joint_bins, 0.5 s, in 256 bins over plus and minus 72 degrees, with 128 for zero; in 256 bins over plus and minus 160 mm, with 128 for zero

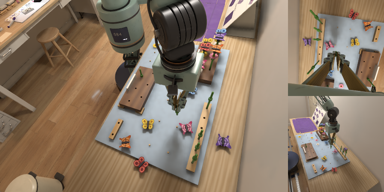R joints -26 43 92 1 43 45, 789 372 983, 1 1 -100, -33 -94 -2, 7. Torso joints 158. Base. Camera 1092 349 1531, -53 -17 -83, -7 99 -15

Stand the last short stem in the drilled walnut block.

141 117 153 128 114 115 10 128 128 128 128
